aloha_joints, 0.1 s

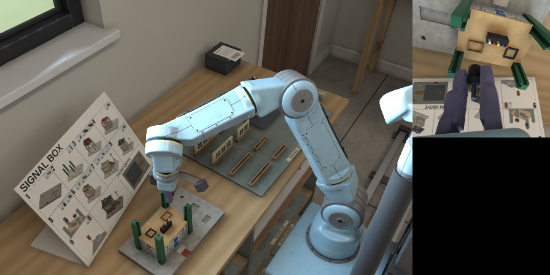R joints -12 24 43 89 -43 88 6, 425 332 186, 0 0 -100, -44 90 -1, 14. Torso joints 404. Base. Camera -74 863 1062, 43 -60 -68, -82 -58 0
[-0.214, 0.426, 0.756, 1.548, -0.754, 1.533, 0.109, 0.20, 0.404, 0.000, 0.000, 0.000]

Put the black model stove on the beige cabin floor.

[-0.320, 0.547, 0.755, 1.420, -0.850, 1.576, 0.184, 0.11, 0.403, 0.000, 0.000, 0.000]
